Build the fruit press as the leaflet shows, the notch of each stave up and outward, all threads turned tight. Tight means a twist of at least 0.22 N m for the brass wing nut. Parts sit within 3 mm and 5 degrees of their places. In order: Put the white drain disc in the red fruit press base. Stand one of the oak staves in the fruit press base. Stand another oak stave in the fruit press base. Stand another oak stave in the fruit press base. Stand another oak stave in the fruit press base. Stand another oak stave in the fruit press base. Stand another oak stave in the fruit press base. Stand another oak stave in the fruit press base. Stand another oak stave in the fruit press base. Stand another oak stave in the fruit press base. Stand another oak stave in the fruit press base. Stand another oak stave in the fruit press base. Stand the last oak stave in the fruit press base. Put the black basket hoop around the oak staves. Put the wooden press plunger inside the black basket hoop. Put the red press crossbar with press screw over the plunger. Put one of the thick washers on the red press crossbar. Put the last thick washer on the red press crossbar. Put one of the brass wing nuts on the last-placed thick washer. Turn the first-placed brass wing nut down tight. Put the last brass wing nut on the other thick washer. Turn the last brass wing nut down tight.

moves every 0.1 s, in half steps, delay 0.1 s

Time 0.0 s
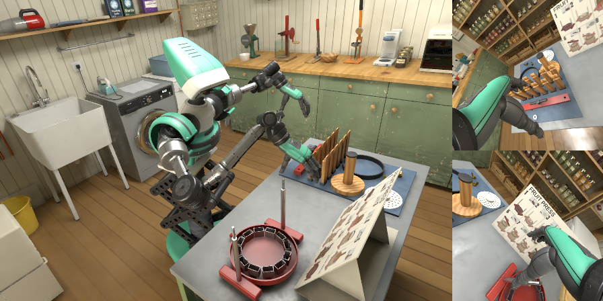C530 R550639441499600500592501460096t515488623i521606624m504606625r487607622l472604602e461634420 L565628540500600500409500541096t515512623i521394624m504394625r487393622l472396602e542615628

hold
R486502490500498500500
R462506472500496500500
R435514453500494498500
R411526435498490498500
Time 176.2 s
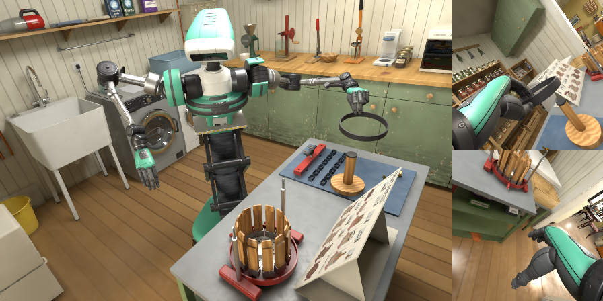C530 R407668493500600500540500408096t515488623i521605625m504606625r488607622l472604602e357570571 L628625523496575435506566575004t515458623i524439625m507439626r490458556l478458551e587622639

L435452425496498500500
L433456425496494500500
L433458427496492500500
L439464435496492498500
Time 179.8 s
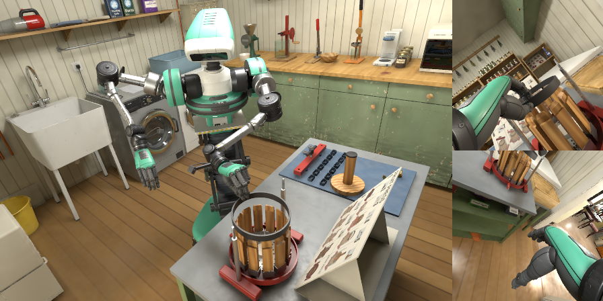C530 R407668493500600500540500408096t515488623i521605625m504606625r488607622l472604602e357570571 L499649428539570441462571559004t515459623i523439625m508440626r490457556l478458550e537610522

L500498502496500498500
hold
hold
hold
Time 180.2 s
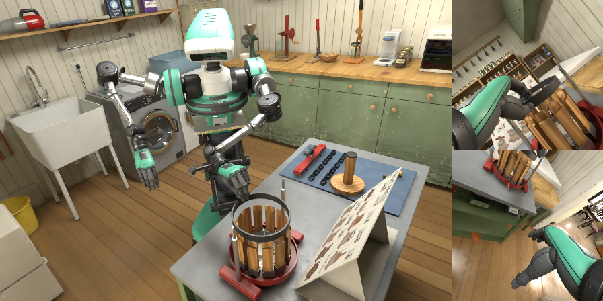C530 R407668493500600500540500408096t515488623i521605625m504606625r488607622l472604602e357570571 L499650428539570440462572559004t515459623i523439625m508440626r490457556l478458550e537611522

L502506502494500500500
L504518504
L504526504
L502524502496500498500
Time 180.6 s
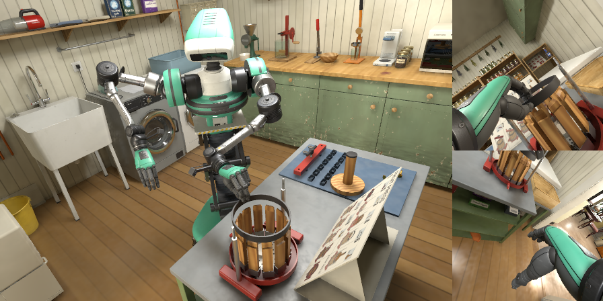C530 R406668493500600500540500408096t515488623i521605625m504606625r488607622l472604602e357570571 L499652429539569439462572558004t515459623i523439625m508440626r490457556l478458550e537612522

L500522502
L500520502
L500512502
hold
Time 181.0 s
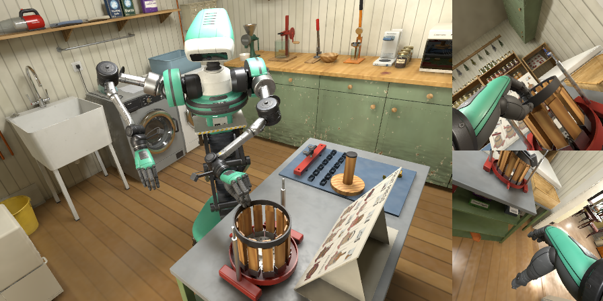C530 R406668493500600500540500408096t515488623i521605625m504606625r488607622l472604602e357570571 L500658429539569438462573557004t515459623i523439625m508440626r490457556l478458550e536616523

hold
hold
hold
L500498500500500500500t502492497i499506498m499507496
Lt500499500i500501500m500501500
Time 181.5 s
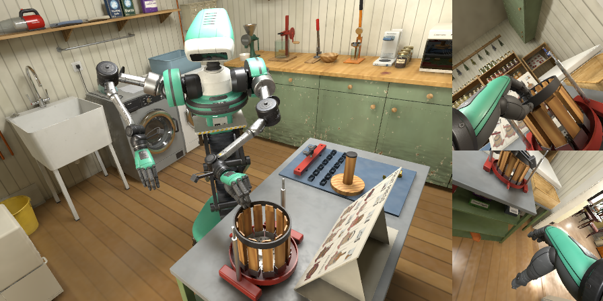C530 R407668493500600500540500408096t515488623i521605625m504606625r488607622l472604602e357570571 L499658429539569439462573557004t515459623i523439625m508440626r490457556l478458550e536616523

Lt500501500i500499500m500499500
Lt500501500i500498500m500498500
Lt500501499i500498499m500498499
L500500502t500503500i500497500m500497500
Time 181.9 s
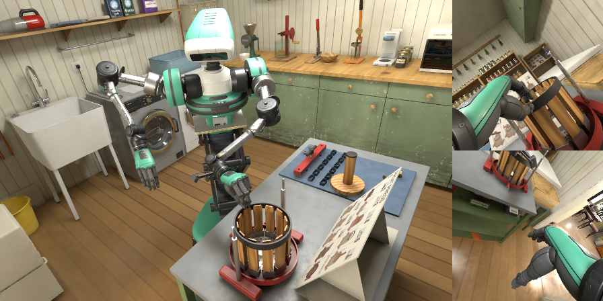C530 R406668493500600500540500408096t515488623i521605625m504606625r488607622l472604602e357570571 L500658429539569439462573557007t515460623i523438625m508439626r490457556l478458550e536616523

Lt500509501i500496500m500496500r500502503l500502503
Lt500509501i500498500m499497500r500503504l500501503
Lt500507501m499499500r500502506l501502506
Ll501501503
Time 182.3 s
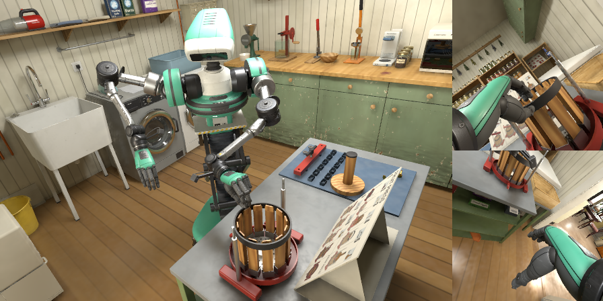C530 R407668493500600500540500408096t515488623i521605625m504606625r488607622l472604602e357570571 L500658429539569438462573557018t515467624i523434625m507434626r490459559l478459553e536616523

Lt500502500
Lr500500502l500500502
Lt500501500r500500502
L500498500r500500502
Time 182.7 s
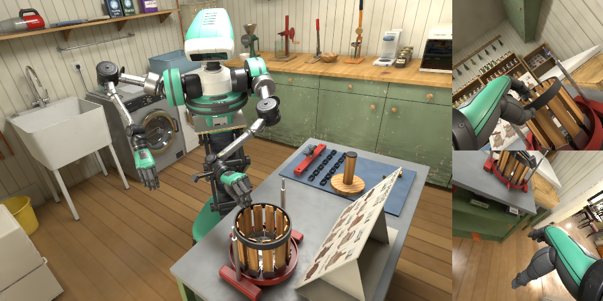C530 R407668493500600500540500408096t515488623i521605625m504606625r488607622l472604602e357570571 L500658429539569438462573557022t515471624i523435625m507435626r490460563l478460557e536616523

L500484500r500500502l500500502
L500460500
L510452508e526470494
L528464518l501501501e546472497
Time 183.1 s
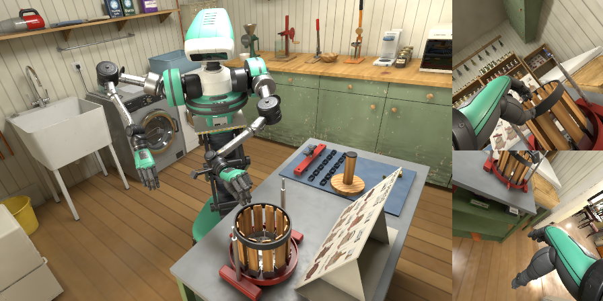C530 R406668493500600500540500408096t515488623i521605625m504606625r488607622l472604602e357570571 L500652429539569438462573557022t515472624i523435625m507435626r490460566l478460559e539612522

L556478531e574478505
L587486547e600480515
L607490557502500502500e620478531
L615492563508502506500e629476546
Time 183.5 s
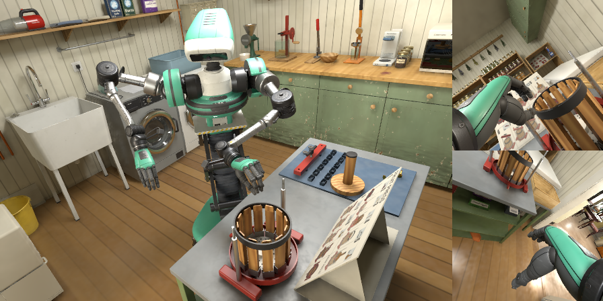C530 R406668493500600500540500408096t515488623i521605625m504606625r488607622l472604602e357570571 L516648438538569438462572557022t515472624i523435625m507435626r490460566l479461560e559608525

L621488563512504508500e631472562
L623488561516506510500e627472578
L625490554518506510500e617472593
L627486550518506510500e605470605
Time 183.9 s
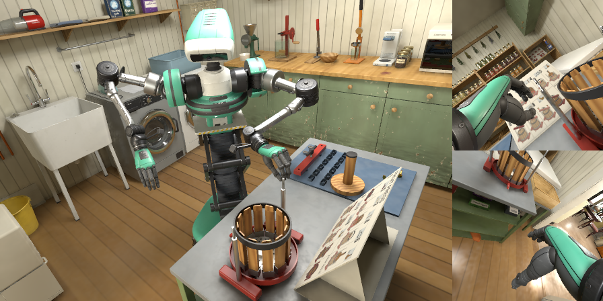C530 R406668493500600500540500408096t515488623i521605625m504606625r488607622l472604602e357570571 L539646450532576443460565565022t515472624i523435625m507435626r490460566l479461560e579603536

L627486546520508512500e591474615
L629486540522508512500e577480621
L630484536520508512500e559484619
L630484534520508512500e543488611
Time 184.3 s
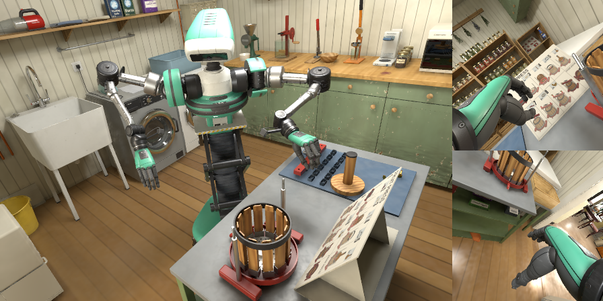C530 R407668493500600500540500408096t515488623i521605625m504606625r488607622l472604602e357570571 L569644460522587455460550577022t515472624i523435625m507435626r490460566l479461560e602597566

L630484532522508512500
L630484532522510510500
L628486534522510510500
L628488536522510510500
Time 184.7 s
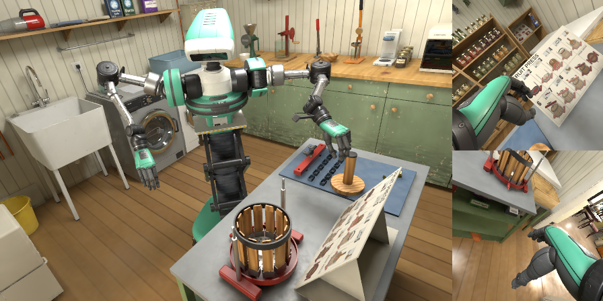C530 R407668493500600500540500408096t515488623i521605625m504606625r488607622l472604602e357570571 L593641466513594467462535586022t515472624i523435625m507435626r490460566l479461560e607596582

L628490536522510508500
L628490536522510508500
L626490538522508508500
L625492540520508506500
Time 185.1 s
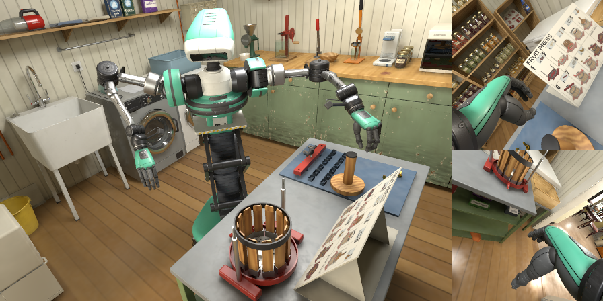C530 R407668493500600500540500408096t515488623i521605625m504606625r488607622l472604602e357570571 L621639474506598483466518592022t515472624i523435625m507435626r490460566l479461560e608597591

L623494541518510504500
L624496538516508504500
L614498537514506504500e497484456
L596502531512506502500
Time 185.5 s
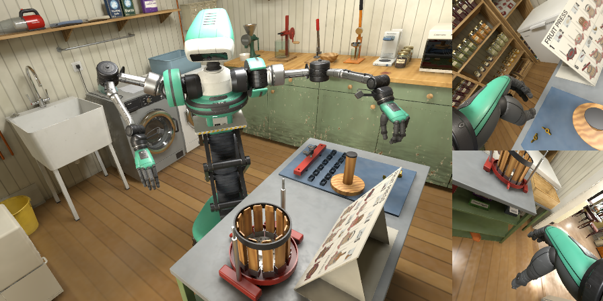C530 R407668493500600500540500408096t515488623i521605625m504606625r488607622l472604602e357570571 L647638483501600495471505596022t515472624i523435625m507435626r490460566l479461560e607596587

L566500521
L528504510504500498500
hold
L500498500
